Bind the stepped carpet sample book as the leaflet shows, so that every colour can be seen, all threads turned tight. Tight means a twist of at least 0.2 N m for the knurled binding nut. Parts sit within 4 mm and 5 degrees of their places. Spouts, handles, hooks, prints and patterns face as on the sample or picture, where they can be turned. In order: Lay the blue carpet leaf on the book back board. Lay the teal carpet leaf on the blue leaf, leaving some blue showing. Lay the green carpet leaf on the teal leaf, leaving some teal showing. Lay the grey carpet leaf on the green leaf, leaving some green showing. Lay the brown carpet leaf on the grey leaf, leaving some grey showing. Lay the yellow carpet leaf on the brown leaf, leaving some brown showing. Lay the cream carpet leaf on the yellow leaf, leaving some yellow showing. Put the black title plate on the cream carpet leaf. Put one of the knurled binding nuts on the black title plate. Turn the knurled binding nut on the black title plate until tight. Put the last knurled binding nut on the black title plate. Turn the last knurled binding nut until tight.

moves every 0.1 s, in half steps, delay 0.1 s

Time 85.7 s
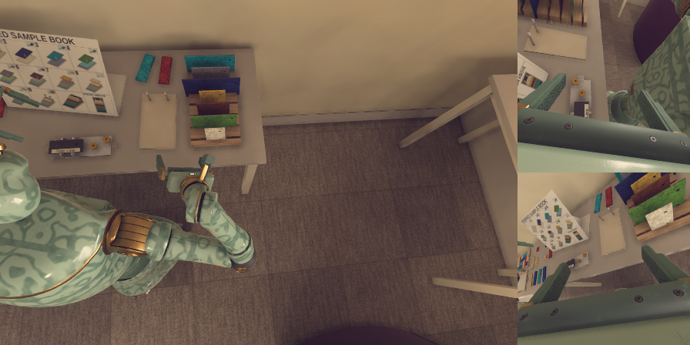C573 R464697316462560571589543511110e510726249 L350711345577562485489491401110e256720330

hold
R499492497 L501492498e499492497
R499478496e500484506 L499478497e498474493
R499462496e499470508 L499462496e497456489
R499452497502500501500e499458504 L499452496e497448489
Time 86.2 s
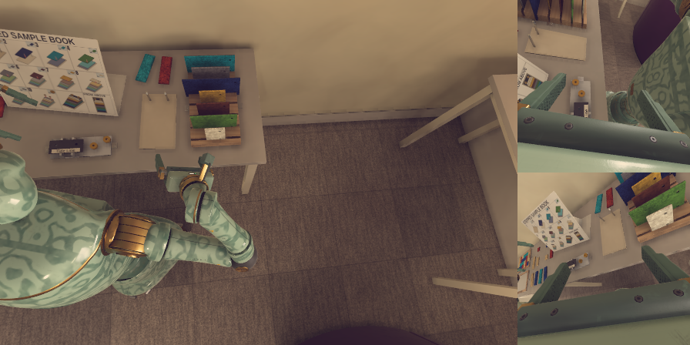C573 R464694316462560571589544511110e511724249 L350707345577562485489490401110e256718329

R500452500e500454500 L501452498e499448491
R499462502500500500500e498462499 L499462502e499456491
R501478503e497476501 L501478504e498470493
R501494503e497494501
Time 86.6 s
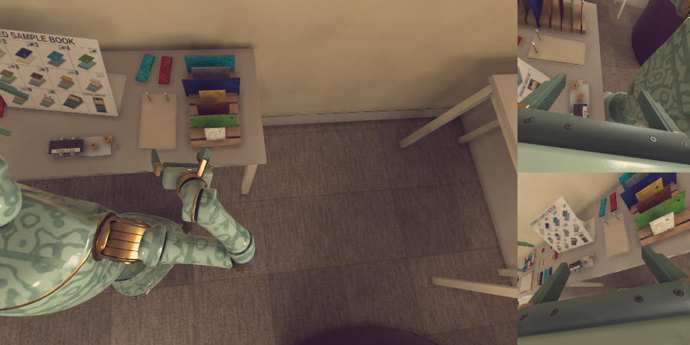C573 R464684316462560571589543511110e510715250 L350698345577562485489491401110e256707327

Re499500504
R500498500
hold
hold
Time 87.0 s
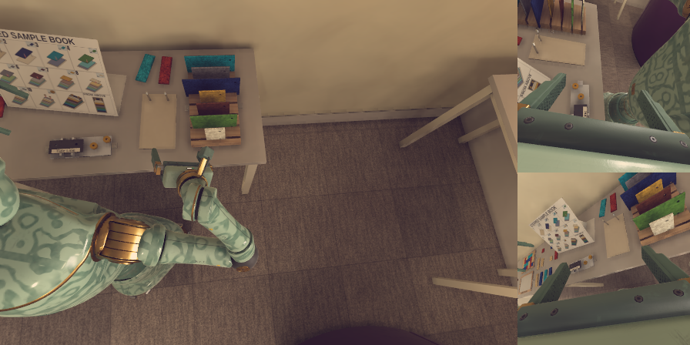C573 R464684316462560571589544511110e510714250 L350698345577562485489490401110e255705327

R509508505501498492500
R521518513500496481500
R531528520500494473500 L500500500
R540534525502492467500
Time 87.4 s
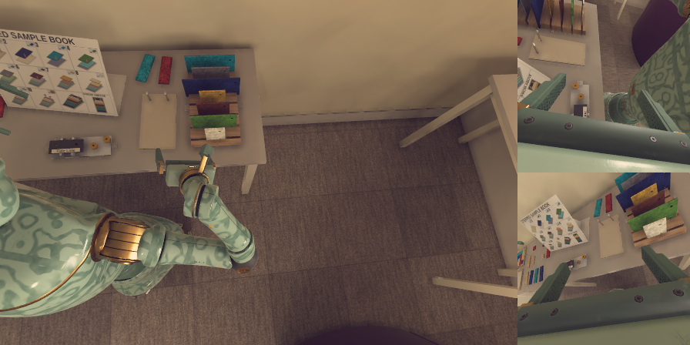C573 R467687318466563570593535513110e510714249 L350698345577562485489491401110e255705327

R543536529503490463500
R543536529503490463500
R543536529501492463500
R543536529501492463500
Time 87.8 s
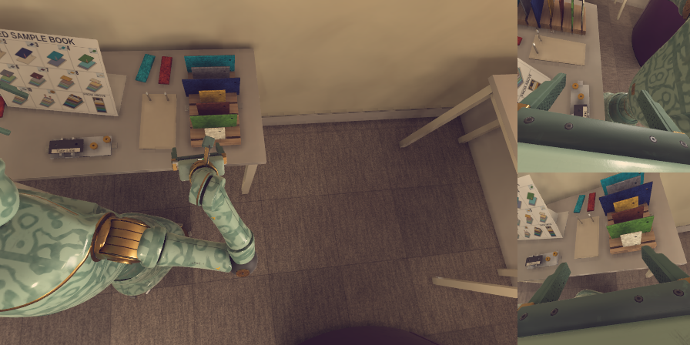C573 R476695324479569569597509521110e510714247 L350698345577562485489491401110e255705327

R543534529503492463500
R544534527503492463500
R543534529503492463500
R543534529503492463500
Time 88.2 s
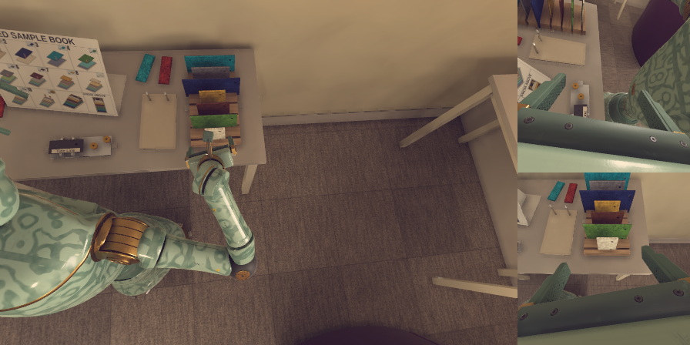C573 R485702330492572569595485526110e509714244 L350698345577562485489491401110e255705327

R543534529503492463500
R543532529503492463500
R543532530503492463500
R543532530503492463500
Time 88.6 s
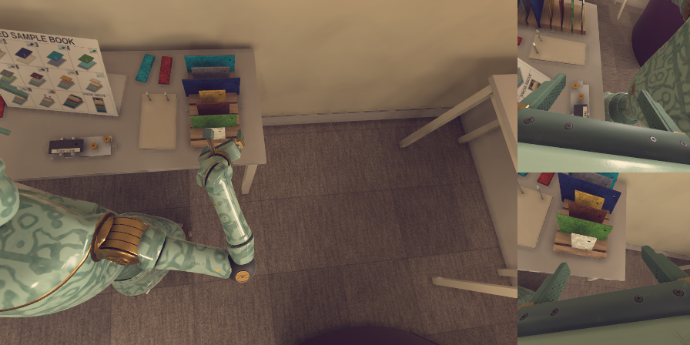C573 R496711338509570571584456533110e509715242 L350698345577562485489491401110e255705327

R541530530503490463500
R541530528503492463500
R543530529503492463500
R543530530503492465500
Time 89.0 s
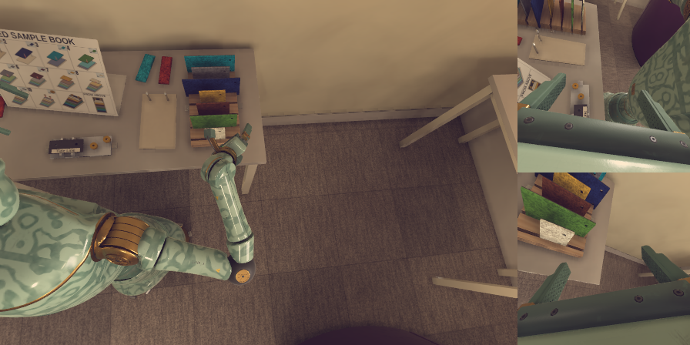C573 R505718344523564573566435537110e508715241 L350698345577562486489491401110e255705327

R541530530503492465500
R539530529503492465500
R533522523503492472500
R522516516502494480500
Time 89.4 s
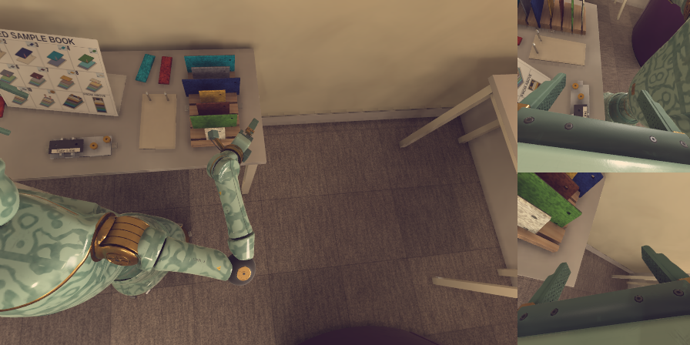C573 R514725351534556576544420540110e508715240 L350698345577563486489491401110e255705327

R510508507
hold
R500498500
hold
B500499499
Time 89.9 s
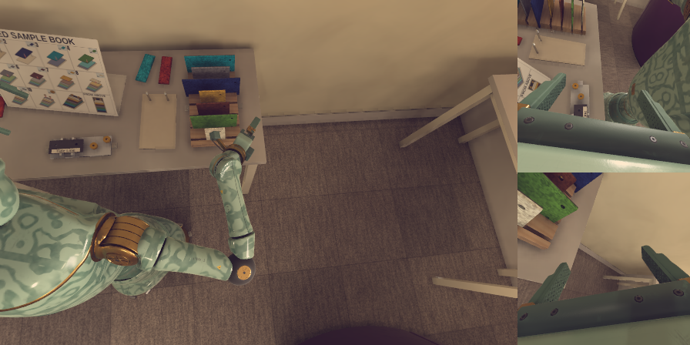C573 R516727352536553577538417540110e508715240 L350698345577562485489491401110e255705327

R500500500501500498500 B502494493
B506483480
B511470466
B514459454
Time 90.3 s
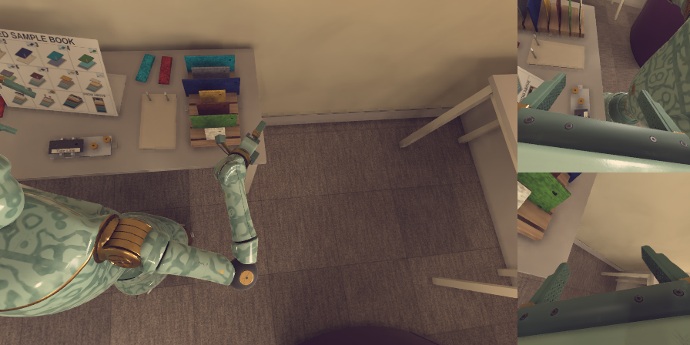C573 R524726347540553575538416539110e511715237 L358698347576562482485491402110e261705330

B516450445
B517444438
B518441434
B518441434
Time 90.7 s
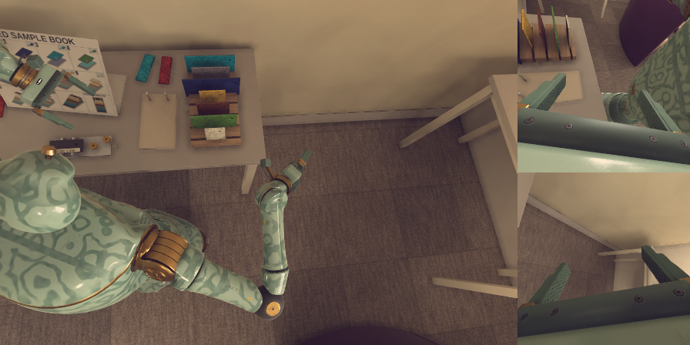C573 R562727322552553567545416531110e529715218 L399698351572562469468490406110e296705350

B518444438
B516450444
B514458453
R494496498500500500500 B511468464
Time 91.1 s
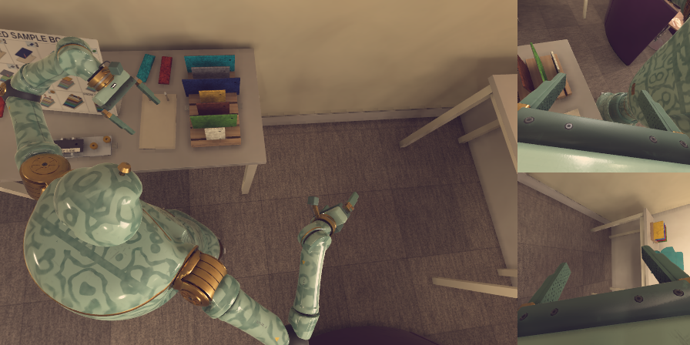C573 R597727289563553557550416523110e544715191 L441698347565563457452490413110e341705365

R494496500 B507481478
B502493491
hold
hold
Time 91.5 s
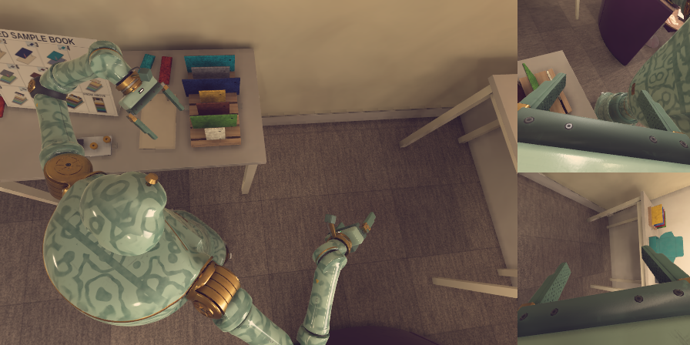C573 R606727277566553554551417520110e549715180 L453698344562563453447490416110e360705369

hold
hold
hold
hold
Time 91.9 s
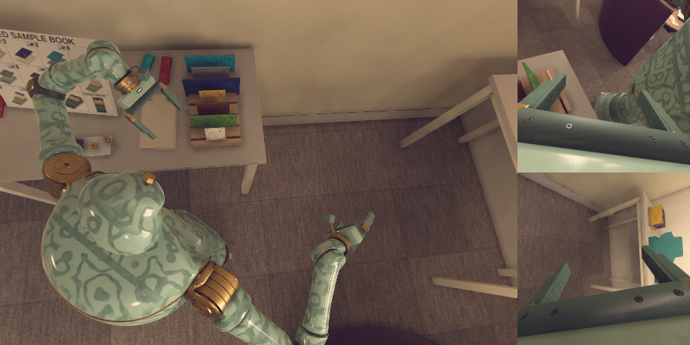C573 R605727278566553553551417520110e549715180 L453698344563563453447490416110e359705369

L508488515499496497460
L521474534497492497460
L533460555495488496460
L541452570493484496464
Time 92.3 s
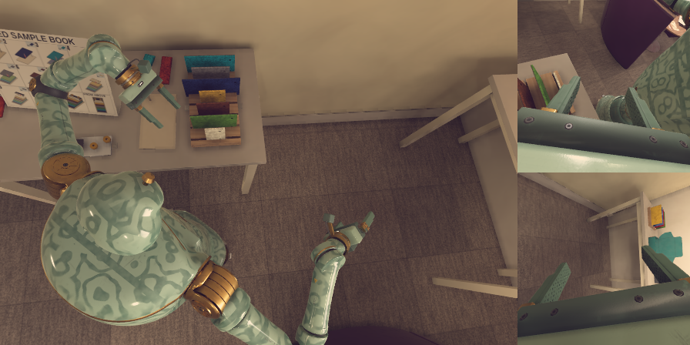C573 R605727278566553553551416520110e549715180 L455696347565561454449490414070e361705370

L546450580490482497500
L548458585488480498500
L545482590485478501500
L538510592483474507500
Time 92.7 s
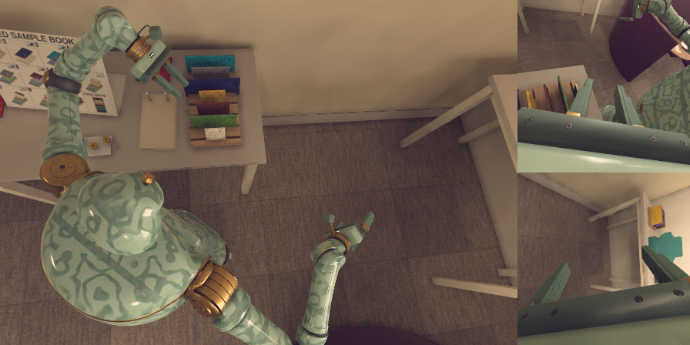C573 R605727278566553553551416520110e549715180 L464686364571557459460484410034e372701374

L521542586489474509500
L506568580496476507500
L493584573504476506500
L487586567510476503500
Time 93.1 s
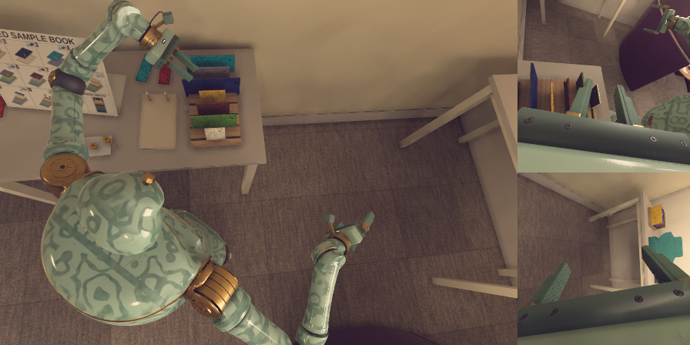C573 R605727278566553553551416520110e549715180 L469696385575558468480475405034e375703375

L481586565515476500500
L479586565518476497500
L477584564520478496500
L477584564520478496500
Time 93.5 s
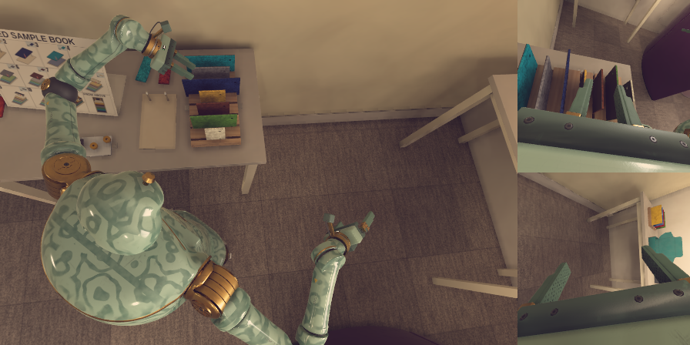C573 R605727278566553553551416520110e549715180 L465715399579560488496486401034e366709371

L485582560519480493500
L494578551516482495500
L507564532511488497500
L517544514
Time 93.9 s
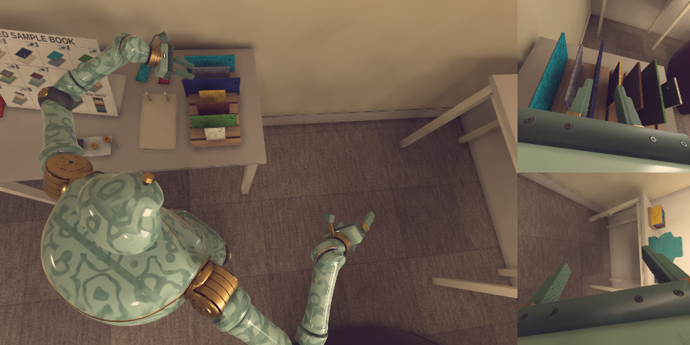C573 R605727278566553553551416520110e549715180 L462733411581558507509499400034e360716366

L514522502
hold
hold
hold
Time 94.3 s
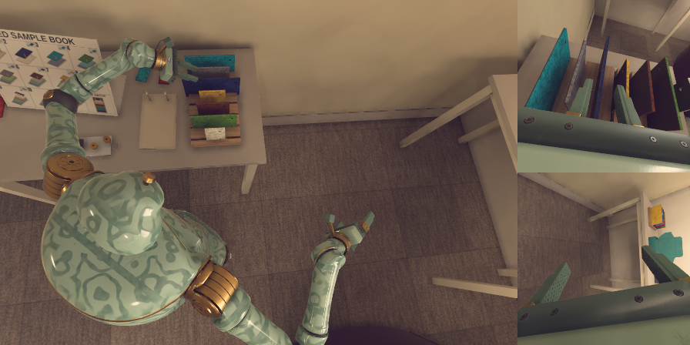C573 R605727278566553553551416520110e549715180 L465737412581557508510500401034e362719366

hold
hold
L508514502
L518528504
L524538504
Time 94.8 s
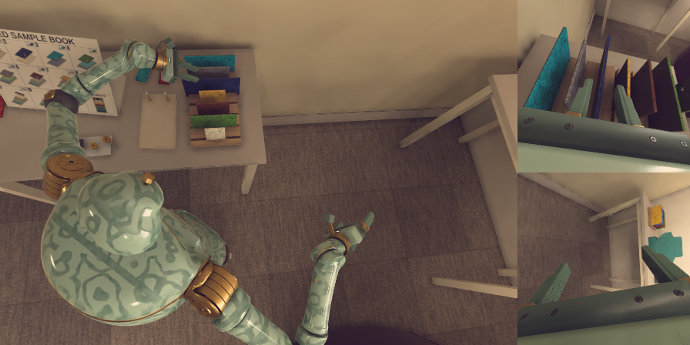C573 R605727278566553553551416520110e549715180 L466739412581558508510500401034e363720366

L525538502
L522536503
L518530504
L510518501500498500500
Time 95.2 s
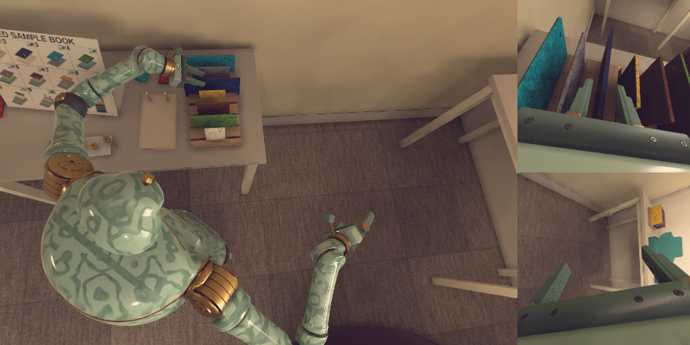C573 R605727278566553553551416520110e549715180 L471748413581557508510500401034e368724366

hold
hold
hold
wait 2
L500498500500500500466
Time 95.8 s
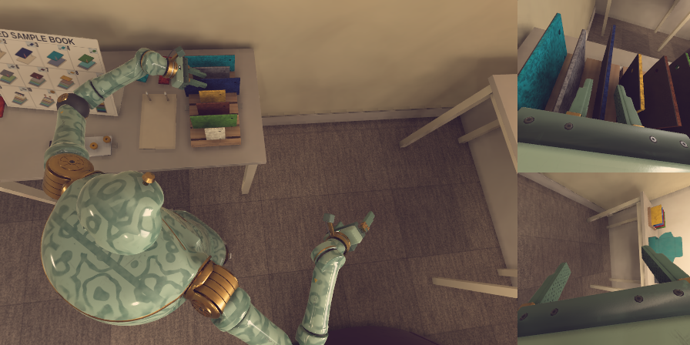C573 R605727278566553553551416520110e549715180 L472749413581557509511500401034e369725366

hold
hold
hold
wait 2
L494490498
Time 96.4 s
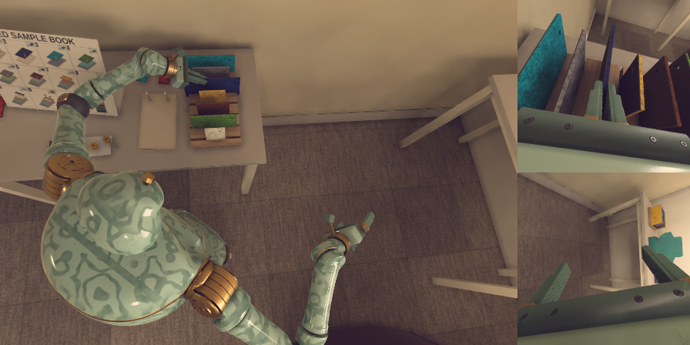C573 R605727278566553553551416520110e549715180 L472749413581558509511500401007e369725366

L486470498
L474450496497498495500
L462440494493492489500
L454446492488486486500
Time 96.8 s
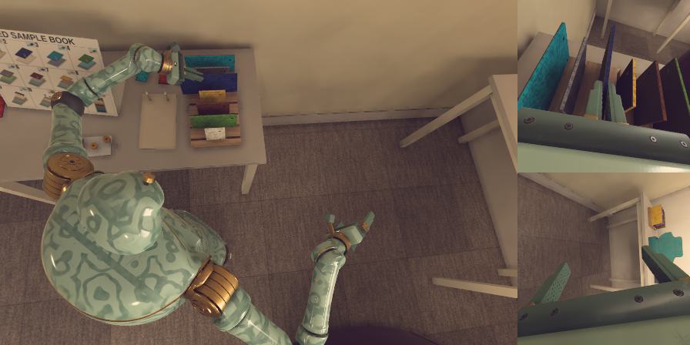C573 R605727278566553553551416520110e549715180 L468742413582556509513498401007e366723366

L451456490483484480500
L452466491480482477500
L455474490480480477500e446498466
L458478487480480477500
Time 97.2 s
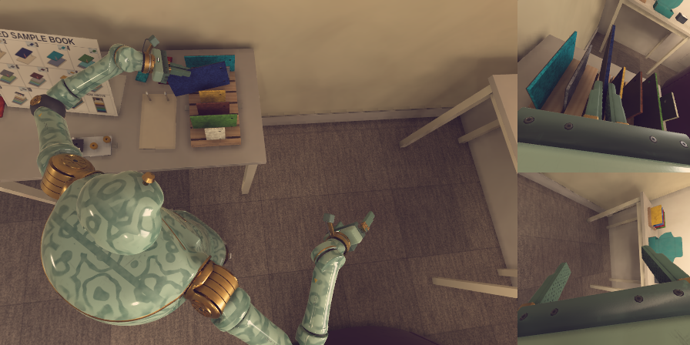C573 R605727278566553554551416520110e549715180 L457733411588544515524483405007e354720361

L458482487480480477500
L459486485482480477500
L459488483482480477500
L461490483480480479500
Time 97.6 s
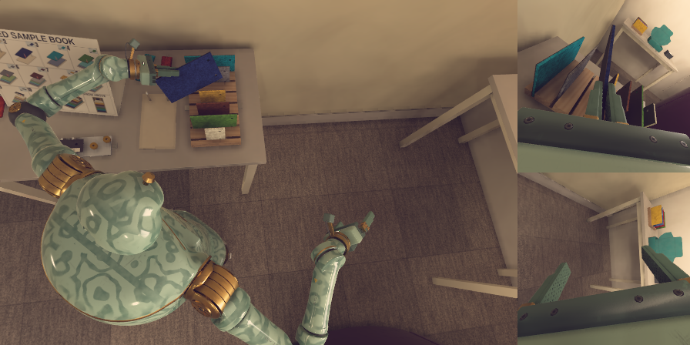C573 R605727278566553554551416520110e549715180 L448729408592531523534465413007e342717353

L464496482480480479500
L464500480480480477500
L462502480480480477500
L461502479482480477500
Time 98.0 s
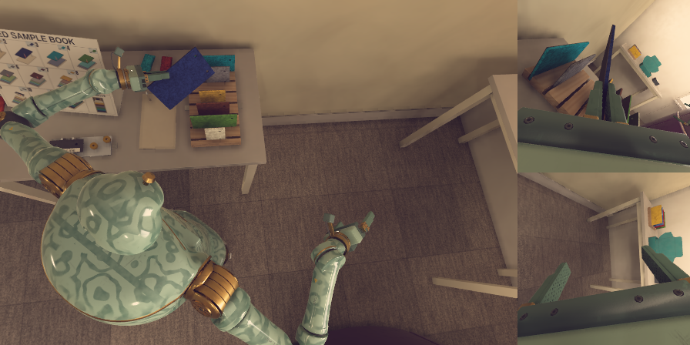C573 R605727278566553554551416520110e549715180 L441728404592520534539446425007e333716343

L463504478482480477500
L466508476480480477500
L467510477480480477500
L468512475482480477500
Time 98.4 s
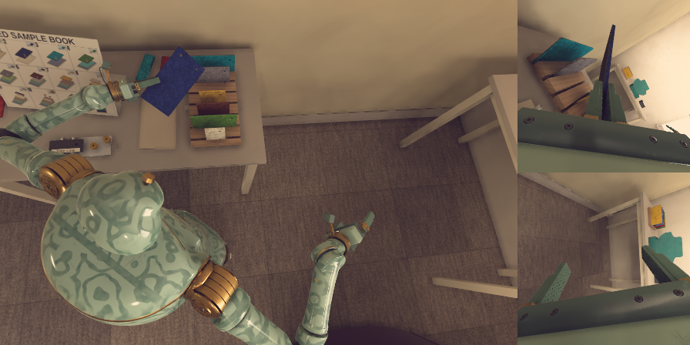C573 R605727278566553554551416520110e549715180 L434729399589511544539431439007e327720331

L469514473482480477500
L469516471480480477500
L471518472480480479500
L471522472480480479500
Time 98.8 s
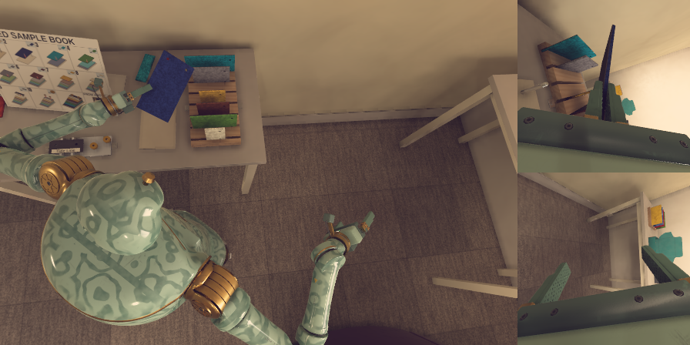C573 R605727278566553553551416520110e549715180 L426733393581503558533416458007e323720320

L473526472482480477500e501536437
L474528471482480477500e508544429
L474530469480482477500e513542426
L474534469480482477500e517542419
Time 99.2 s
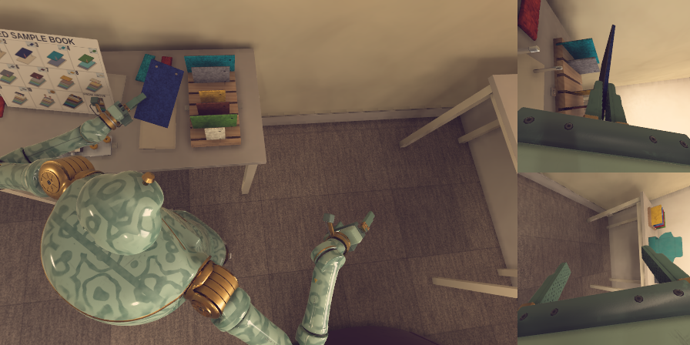C573 R605727278566553553551416520110e549715180 L420739387571500570524406476007e323726308

L475538467482480477500e527544416
L477542467482480477500
L479546468482480477500
L482546471483484480500
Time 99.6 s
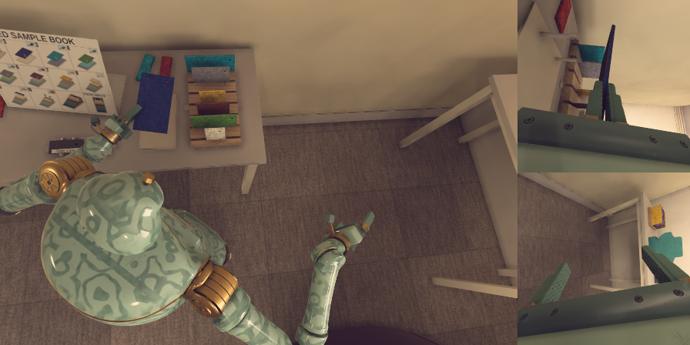C573 R605727278566553553551416520110e549715180 L414748379560499580509401492007e328735289

L488544479488488486500e532520447
L491532489492492491500
L495518496
hold
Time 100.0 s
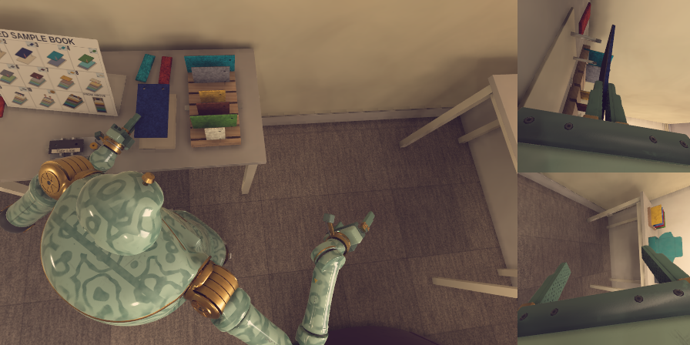C573 R605727278566553553551416520110e549715180 L412756376553500585500400500007e336740277

L500500500
hold
hold
L506504496502500501500
L509508492
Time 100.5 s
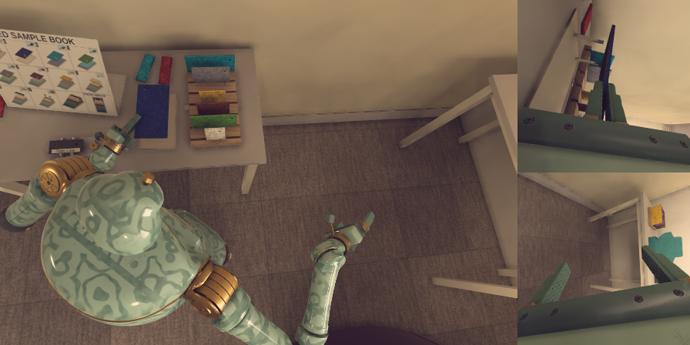C573 R605727278566553553551416520110e549715180 L412757375553500585500400500007e335740277

L506510496502500501500
L503510499
L500510500
L500510500500500500500
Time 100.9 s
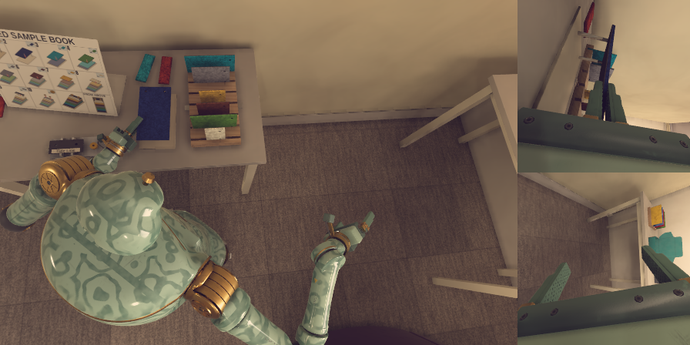C573 R605727278566553553551416520110e549715180 L413759374553500585501400499007e336740277

L499510502497500503500
L500508500492500506500
L500506500489500507500
L502504501489500507500e501502496
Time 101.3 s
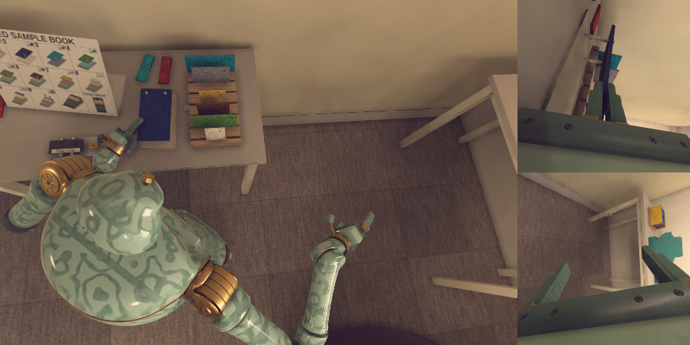C573 R605727278566553553551416520110e549715180 L413762375553505585504400504007e337741276

L504504501491500508500
L502508501491500508500
hold
hold
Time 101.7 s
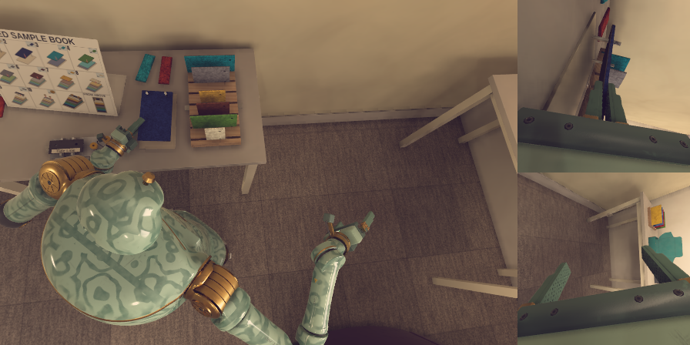C573 R605727278566553553551416520110e549715180 L413763375552514584510401511007e333739280

L500498500500500500500
hold
L500500500
L500500500500500500527
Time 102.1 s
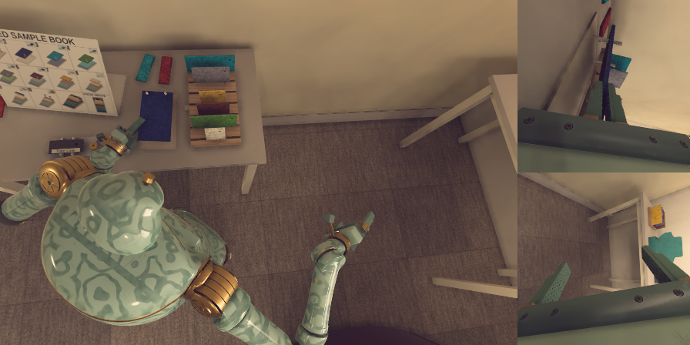C573 R605727278566553553551416520110e549715180 L413763375552515584510401511007e332738282

hold
hold
hold
hold
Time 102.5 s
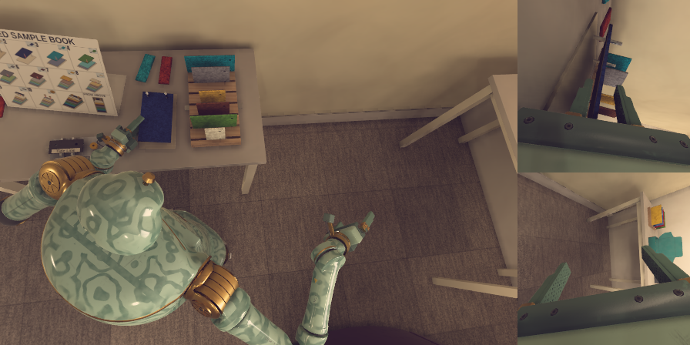C573 R605727278566553553551416520110e549715180 L413763375552515584510401511034e332738282

L500502500495500503500
L500506500490500505500
L499510502489500507500
L499512502489500507500
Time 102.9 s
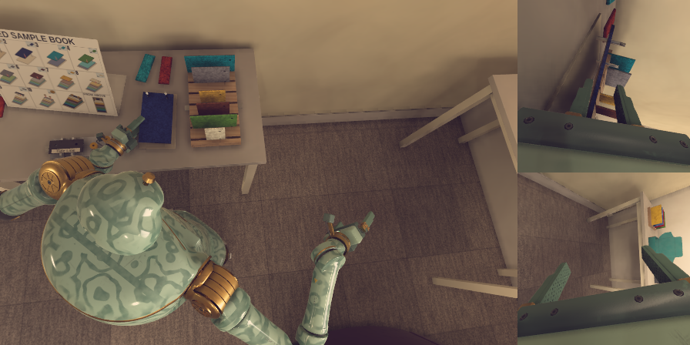C573 R605727278566553553551416520110e549715180 L413764375552520583513402516034e329736286

L500512500487500506500
L500512500487500506500
L498510499489500507500
L493508496489500507500
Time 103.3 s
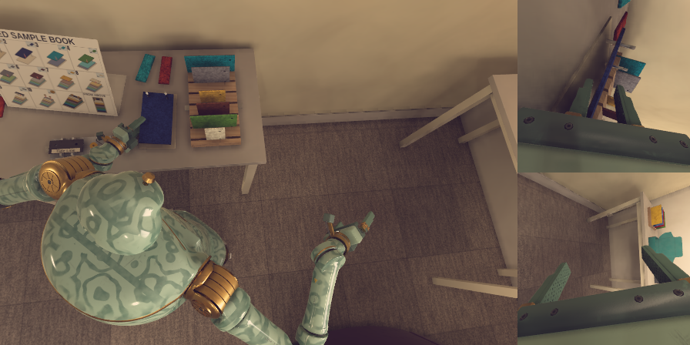C573 R605727278566553553551416520110e549715180 L413767375550530581518405524034e326732294

L480504485492500506500
L466498474
L465480472502502501500
L475466479507502498500
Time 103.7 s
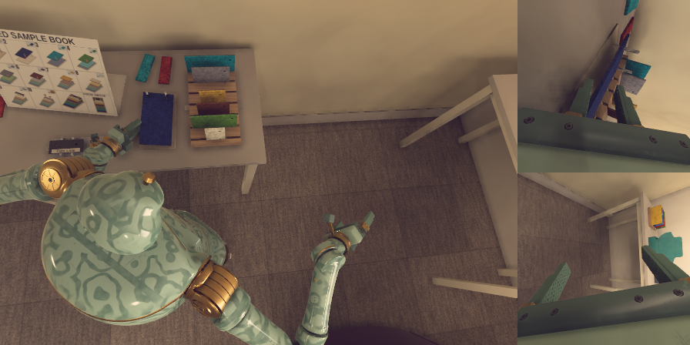C573 R605727278566553553551416520110e549715180 L408767371549535579521406528034e323726294

L497458491516508495500
L513454498526512491500
L521454500530514491500
L523454501534516492500
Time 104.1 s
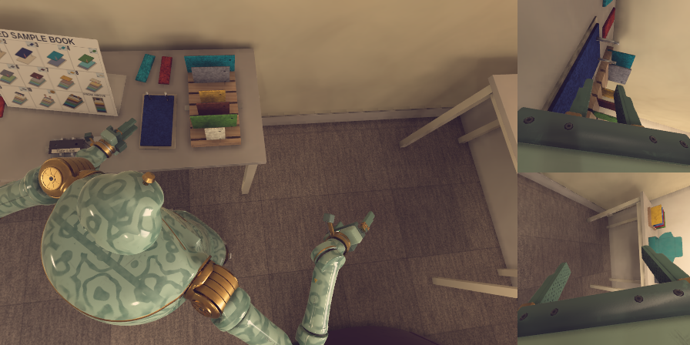C573 R605727278566553553551416520110e549715180 L408758369556522580518403514034e324724282

L523454501534516492500
L523456499533514494500
L525454500533514494500
L525452500535514495500
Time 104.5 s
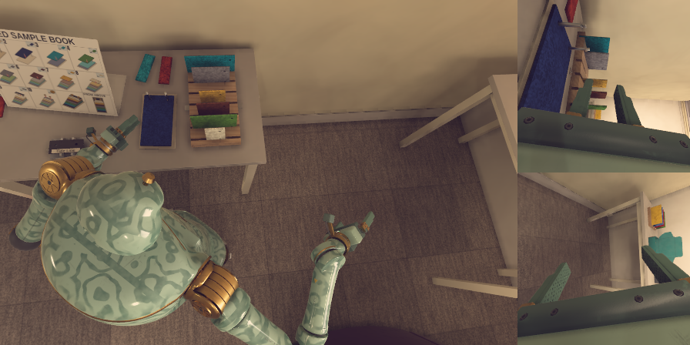C573 R605727277566553553551416520110e549715180 L413748370565499576514402487034e344742263

L525452500535514496500
L525450500535514496500
L527450502536514499500
L526452504533512502500
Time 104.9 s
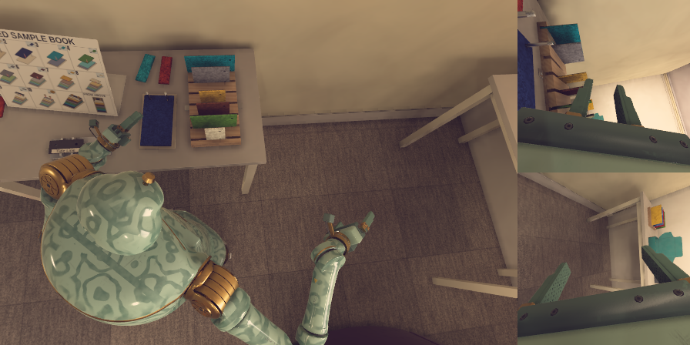C573 R605727278566553553551416520110e549715180 L419738370572478565508409461034e359753263

L516470503520506502500
L506490500
L501498498
hold
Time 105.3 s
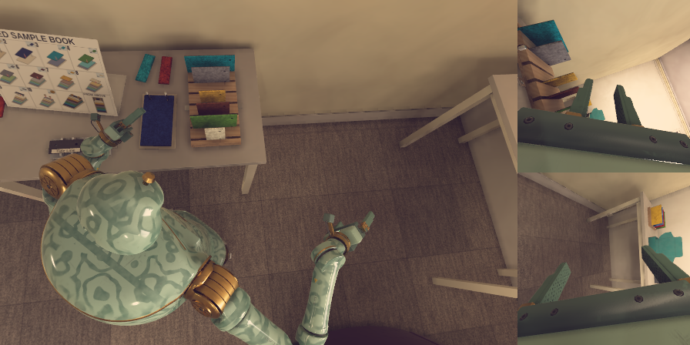C573 R605727278566553553551416520110e549715180 L422733371575471559508414449034e361757269

L502496501502502501500
L513478504513506504500
L527458509526508510500
L535452515529510515500
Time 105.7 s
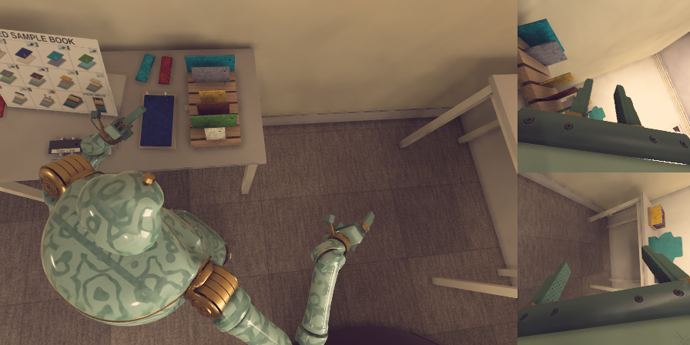C573 R605727278566553553551416520110e549715180 L424729371578469555508418443034e361758271

L538454520527512521500
L537458522523512526500
L534464526517510531500
L533472529513510531500
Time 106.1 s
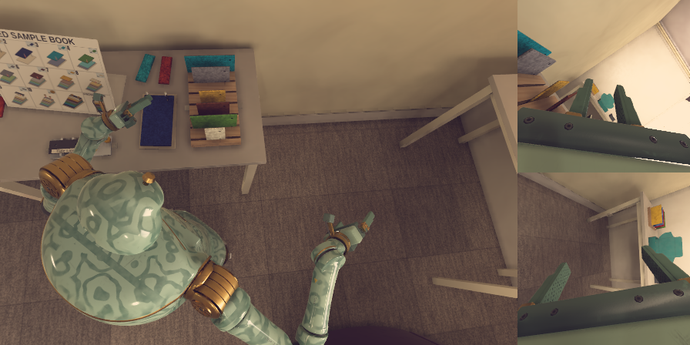C573 R605727278566553553551416520110e549715180 L432720376587474542515433428034e352758291

L531478533509510532500e439438617
L530486537505512535500
L528492536504512535500
L528496538504512535500
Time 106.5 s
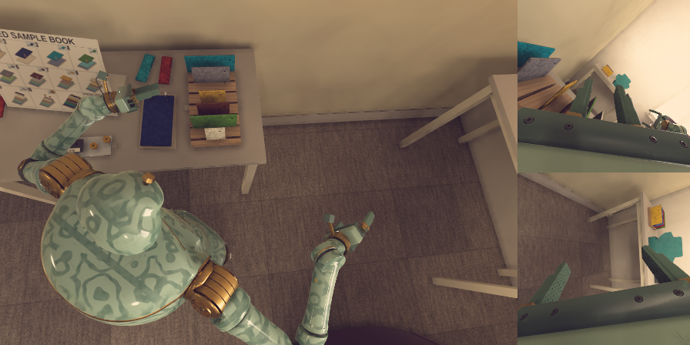C573 R605727278566553553551416520110e549715180 L439716384594496533525443422034e338745316

L526498542504512535500
L525504546504514535500
L524508550504516533500
L523510552505516529500
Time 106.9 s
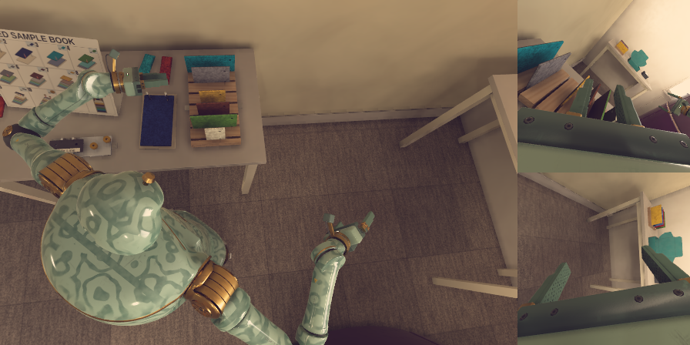C573 R605727278566553553551416520110e549715180 L444716392595517525530451418034e335727338

L521512553506514527500e532448565
L521516559509514526500e553492559
L524522569512518527500e573514561
L528528576517520524500e584516560
